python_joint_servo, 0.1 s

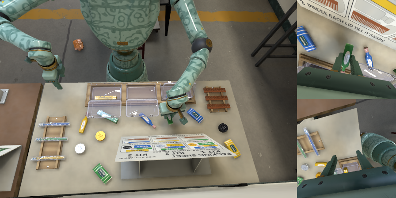R joints 63 63 -63 122 114 -116 3, 396 -290 132, 1 0 -100, -100 0 -1, 60. L joints 65 29 -60 73 97 -114 -97, 562 224 61, 1 0 -100, 17 -99 0, 24. Torso joints 352. Base. Camera 876 56 883, -44 8 -89, 6 100 6
right.servo_j([1.105, 1.098, -1.106, 2.125, 1.994, -2.027, 0.061])
right.gripper.move(0.060)
left.servo_j([1.131, 0.505, -1.050, 1.270, 1.697, -1.990, -1.693])
left.gripper.move(0.024)
torso.move(0.352)
base.move(0.000, 0.000, 0.000)

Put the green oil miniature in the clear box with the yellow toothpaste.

right.servo_j([1.104, 1.097, -1.106, 2.123, 1.992, -2.026, 0.059])
left.servo_j([1.172, 0.498, -1.124, 1.418, 1.793, -2.052, -1.249])
left.gripper.move(0.014)
